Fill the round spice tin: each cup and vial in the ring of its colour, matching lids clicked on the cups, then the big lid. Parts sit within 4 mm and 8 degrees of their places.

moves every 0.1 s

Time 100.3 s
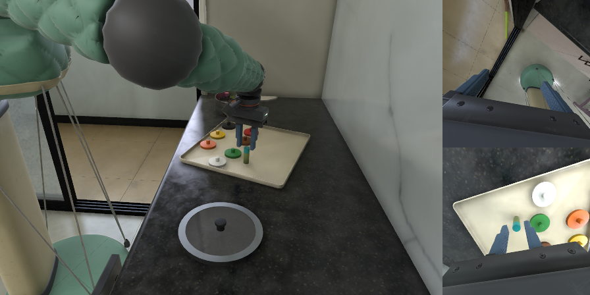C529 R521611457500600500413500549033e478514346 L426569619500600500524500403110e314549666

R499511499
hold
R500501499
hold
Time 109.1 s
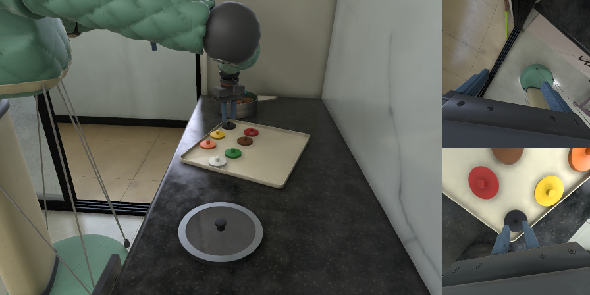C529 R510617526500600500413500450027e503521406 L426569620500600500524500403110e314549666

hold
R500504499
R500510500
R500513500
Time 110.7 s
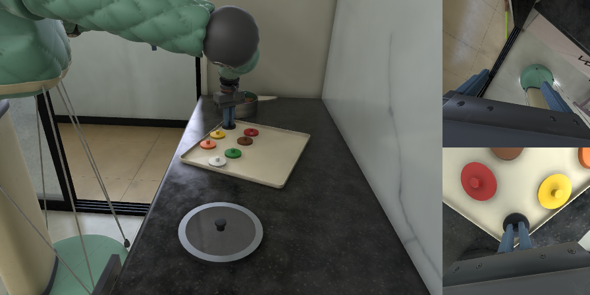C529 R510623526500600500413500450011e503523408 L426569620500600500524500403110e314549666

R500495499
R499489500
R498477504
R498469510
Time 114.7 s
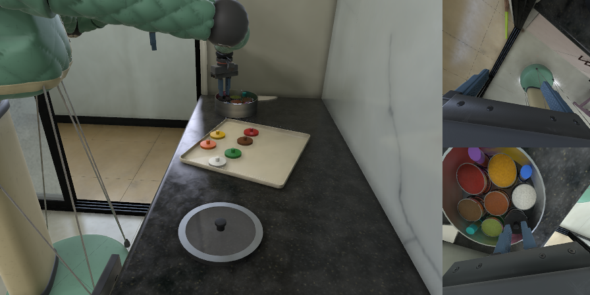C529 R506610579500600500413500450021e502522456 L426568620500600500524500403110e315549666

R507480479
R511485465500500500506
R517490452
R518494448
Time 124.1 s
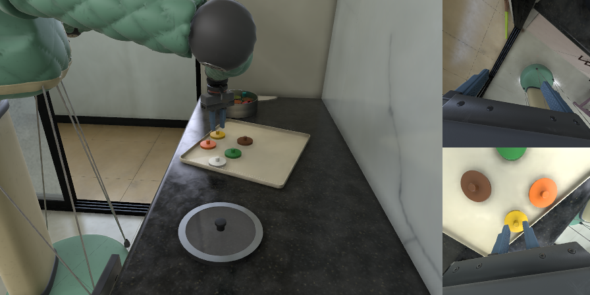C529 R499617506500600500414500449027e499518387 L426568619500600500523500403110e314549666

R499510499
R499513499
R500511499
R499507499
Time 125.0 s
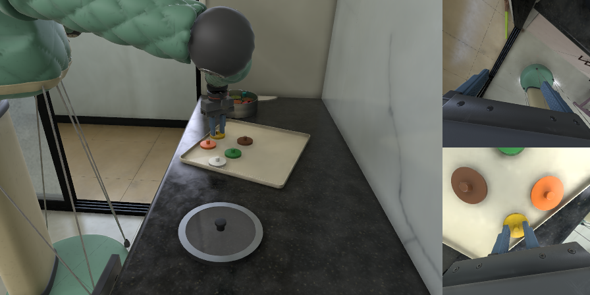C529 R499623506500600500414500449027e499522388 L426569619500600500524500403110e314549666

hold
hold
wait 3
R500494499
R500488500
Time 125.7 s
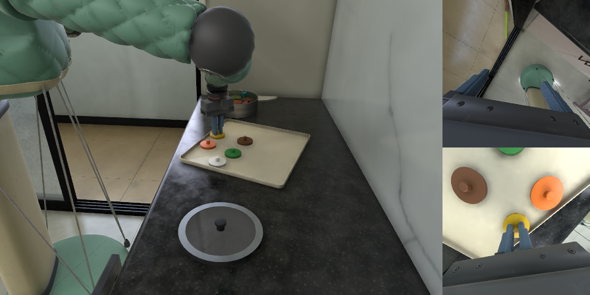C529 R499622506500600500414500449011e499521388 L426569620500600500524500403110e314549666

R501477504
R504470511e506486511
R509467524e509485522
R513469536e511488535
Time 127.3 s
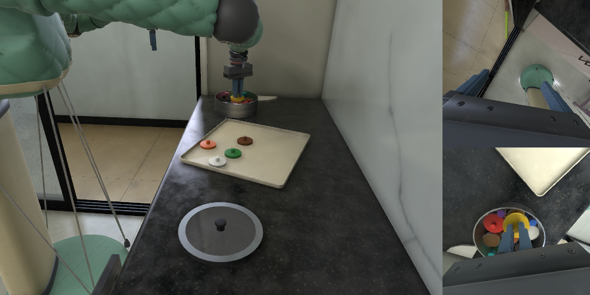C529 R519605557500600500414500449011e506516435 L426569620500600500524500403110e314549666

hold
hold
R499505498
R499512498
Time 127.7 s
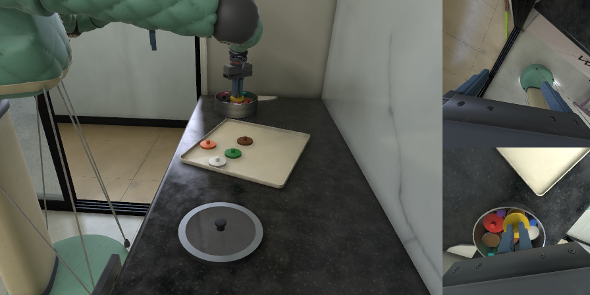C529 R519606557500600500414500449011e506517436 L426568620500600500524500403110e314549666

R499519498
R500520499
R499520499
R499516498
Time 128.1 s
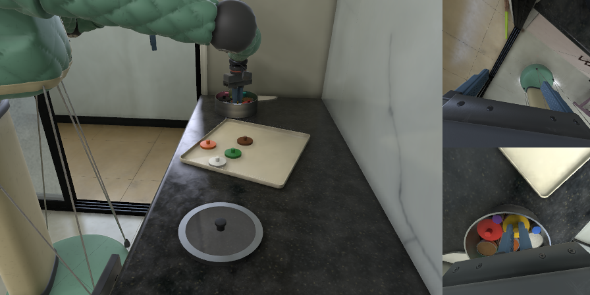C529 R519614557500600500414500449011e505521437 L426569620500600500524500403110e314549666

R499515498
R499517498
R499518498
hold
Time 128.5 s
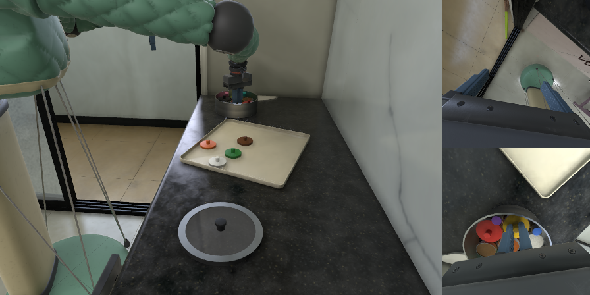C529 R519615557501600500414501449011e505522437 L425568619500600500523500403110e315549666

hold
hold
R499509498500500500510
R499501498
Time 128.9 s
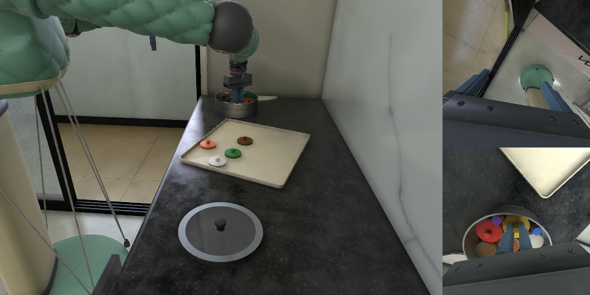C529 R519615557500600500414500449017e505522438 L426569619500600500524500403110e315549666

R498499498
R498498498
R498493498
R498486497
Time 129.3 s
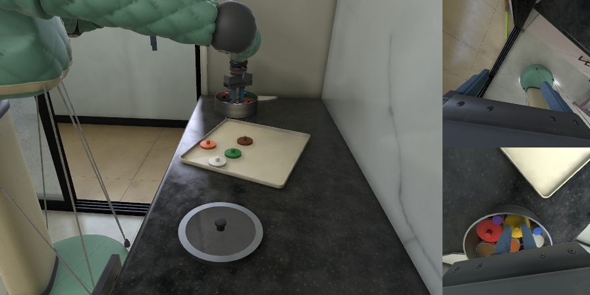C529 R519615557500600500414500449021e505522437 L426569620500600500524500403110e314549666

R499479494
R500476489e503486495
R500480475
R502485460500501500506
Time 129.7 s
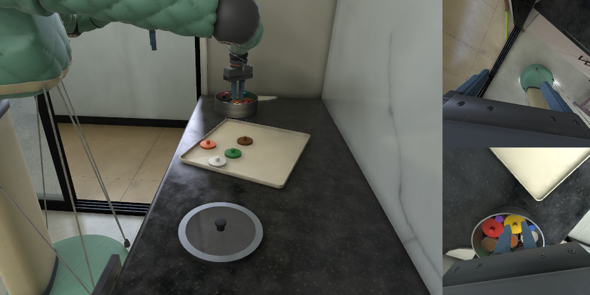C529 R519606553500600500414500449021e506516431 L426568620500600500523500403110e314549666

R503492446
R504496441
R504500439
R504503439
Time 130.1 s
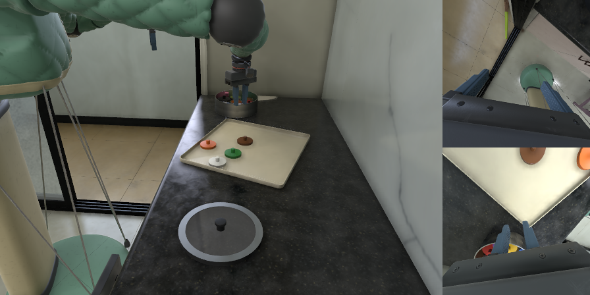C529 R521604532500600500413500450027e505513408 L426568619500600500524500403110e314549666

R503506441
R503508440e490499454
R503511443
R504513448
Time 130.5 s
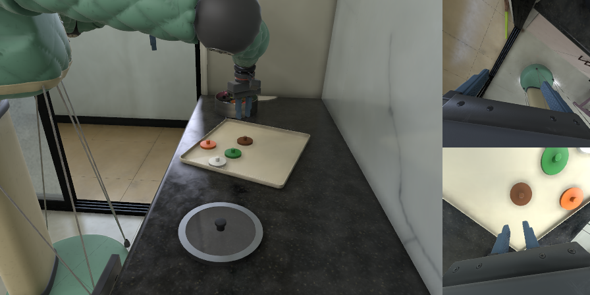C529 R522608506500600500413500450027e500512387 L426568620500600500524500403110e314549666

R502516461
R501516475
R500515489
R500514495
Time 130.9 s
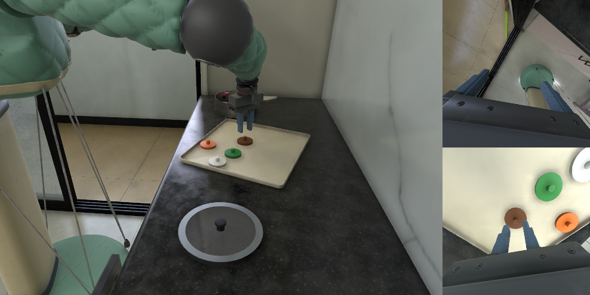C529 R523615494500600500413500450027e497515379 L426568619500600500524500403110e314549666

R499508499
R499502499
hold
hold
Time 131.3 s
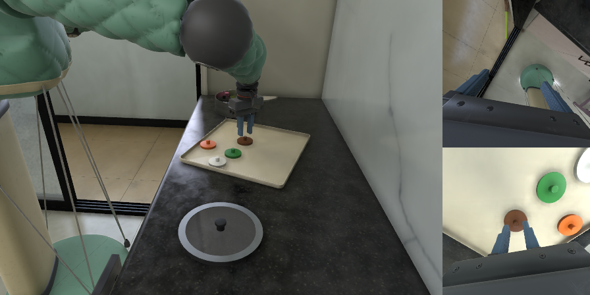C529 R523617494500600500413500450027e497516379 L426569620500600500524500403110e314549666

R500505499
R500510499
R500513500
R500511500
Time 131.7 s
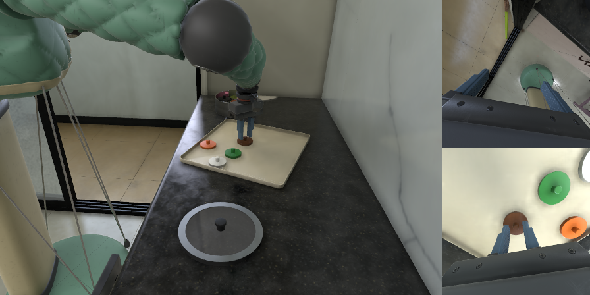C529 R523621494500600500413500450027e497518380 L426569619500600500524500403110e314549666

R499507499
hold
hold
hold
R500499499500500500479
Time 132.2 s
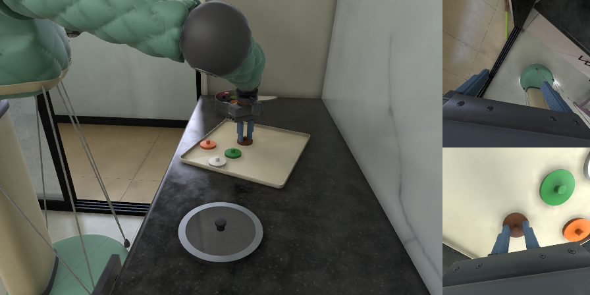C529 R523623494500600500413500450027e497519380 L426568619500600500524500403110e314549666

hold
hold
hold
hold
R499494499
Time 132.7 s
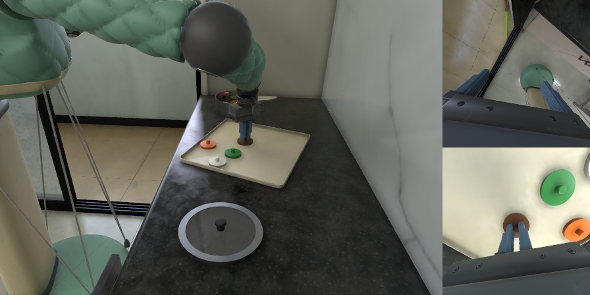C529 R523623494500600500413500450011e497519380 L426569620500600500524500403110e314549666

R499487501
R500477508e505489508
R501470518
R502469533
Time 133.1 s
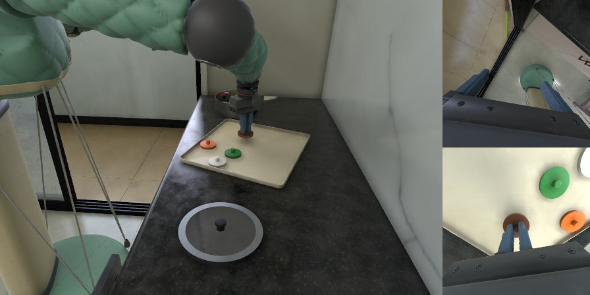C529 R523617496500600500413500450011e498515382 L426568619500600500524500403110e314549666

R502474544
R504478553
R504483555
R504487555e510500554
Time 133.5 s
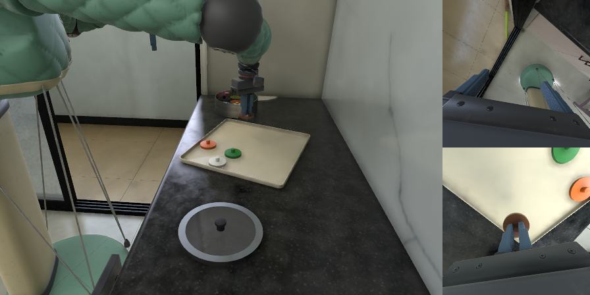C529 R525607515500600499413500450011e503513399 L426569620500600500524500403110e314549666

R504488555e509499558
R504490554
R504492556
R504494556
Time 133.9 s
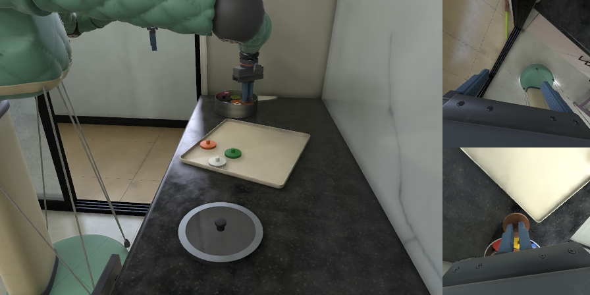C529 R528603542500600499413499450011e507513422 L426568620500600500524500403110e314550666

R504496556
R504497556
R504499554
R503502548
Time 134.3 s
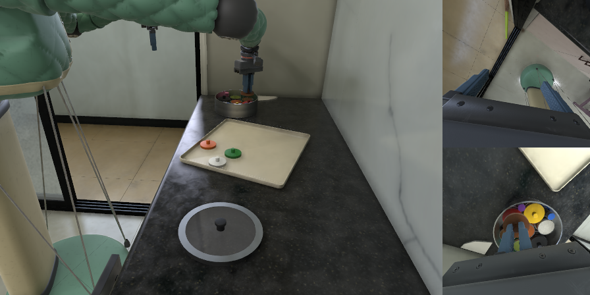C529 R530602563499600499413499450011e505515446 L426569620500600500524500403110e314550666

R503504540
R502506526
R501506514
R500504504
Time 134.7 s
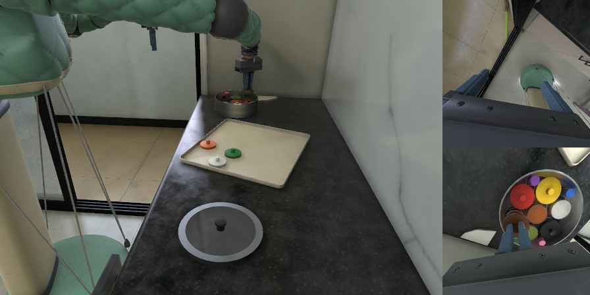C529 R532605579500600499413500450011e502518459 L426569620500600500524500403110e315549666

R499500500
hold
hold
R500505500
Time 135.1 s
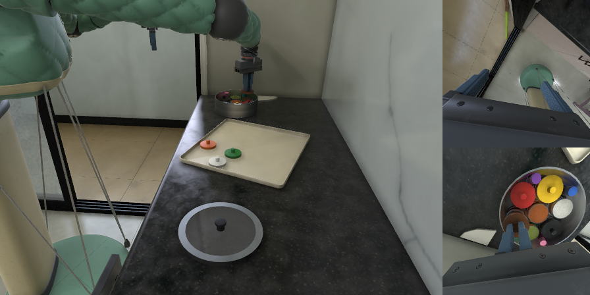C529 R532606579500600500413500450011e502518459 L426568619500600500524500403110e314550666

R500512500
R500519499
R500520498
R499520498
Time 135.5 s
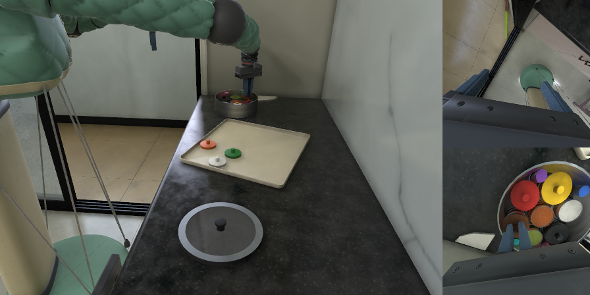C529 R532613579500600500413500450011e501522461 L426569620500600500524500403110e315550666

R499516499
R499513499
R499517499
R499518498
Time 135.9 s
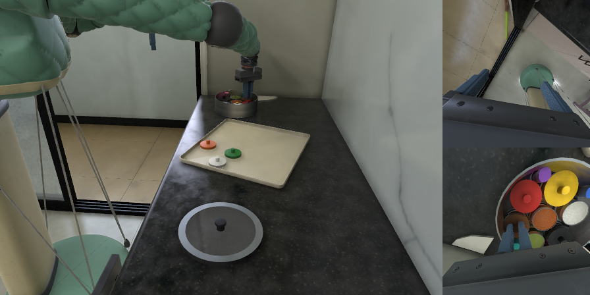C529 R532615579500600500413500450011e500524462 L425568619500600500523500403110e315549666

hold
hold
hold
R499509498500500500510
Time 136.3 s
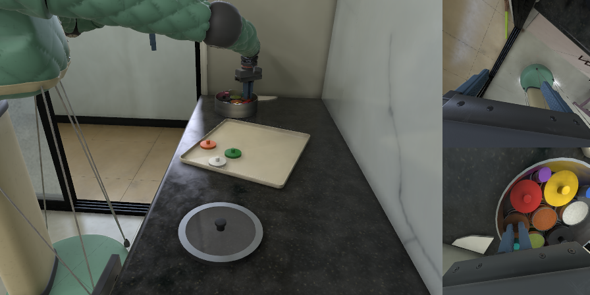C529 R532615580500600500413500450011e500524463 L425569619500600500523500403110e315549666

R499501498
R499499498
R499498498
R498493498
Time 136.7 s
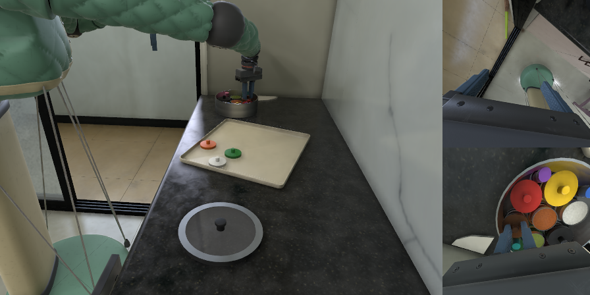C529 R532615580500600499413499450021e500524462 L426569620500600500524500403110e315550666

R498488498
R498481496
R497478492
R492481482
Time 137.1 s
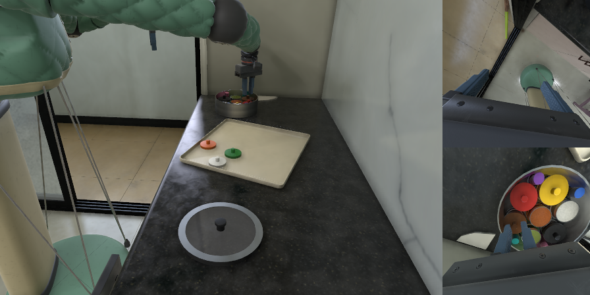C529 R532609578500600500413500450021e502520459 L426568620500600500524500403110e315550666

R487486471500500500506
R483490459
R480492453
R478496448
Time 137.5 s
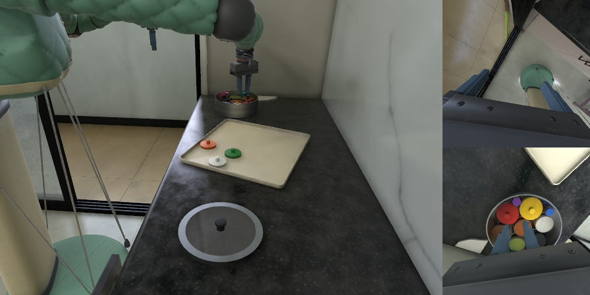C529 R525605564501600500413500450027e505516442 L426568619500600500524500403110e315550666

R477498447e504496455
R477499447e502496455
R477499449
R478502449
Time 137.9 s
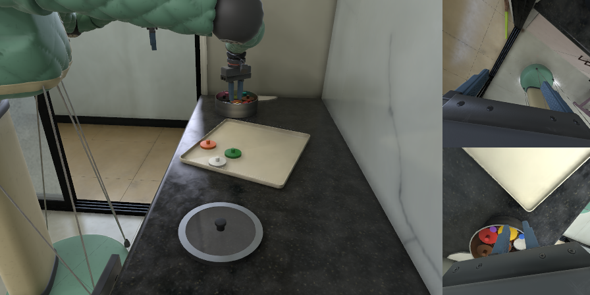C529 R515604543501600500413501450027e506514421 L426568619500600500524500403110e314549666

R478503447
R477502447
R477503449
R478504449
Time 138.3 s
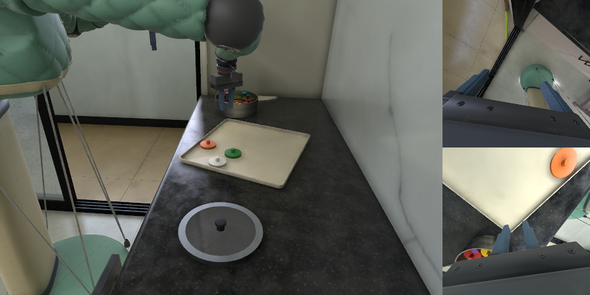C529 R506606521501600500413500450027e504513400 L426568619500600500524500403110e314549666

R478505449e490500458
R478506448e488500457
R478508449e487499457
R479509453
